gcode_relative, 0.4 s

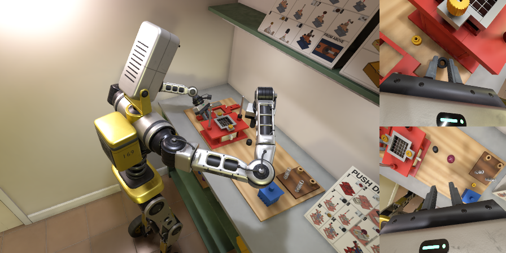R 455 -277 305, 26 14 -96, 50 -87 0, 30. L 532 100 49, 17 -62 -77, -96 -27 0, 24. Base. Camera -258 -700 987, 46 59 -66, 79 -62 0

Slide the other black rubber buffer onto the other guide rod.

T2 G91 G1 X-1.2 Y-1.6 Z94.0 A0.0 B0.0 C0.0 S0.0
